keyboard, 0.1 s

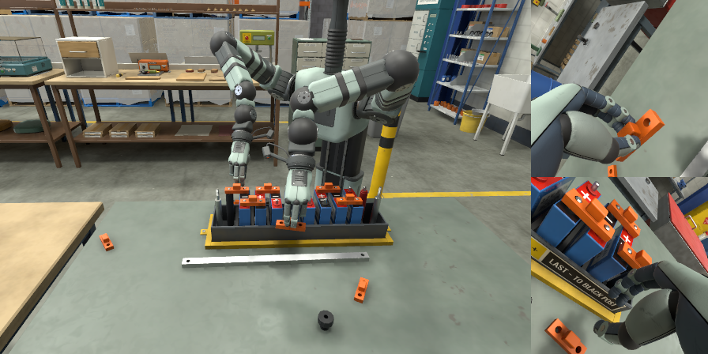R -65 457 833, -1 100 -1, -18 -1 -98, 28, tips 12 19 104, 20 59 105, 5 60 105, -8 34 55. L 66 414 568, -1 100 -1, 10 1 99, 9, tips 12 -29 105, 20 -49 106, 6 -51 105, -9 -36 47. Base. Camera 572, 1 47 88, 100 -2 0

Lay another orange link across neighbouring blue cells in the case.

R> a5 f17 w4 e1 L> d12 r3 w19 q1 x9
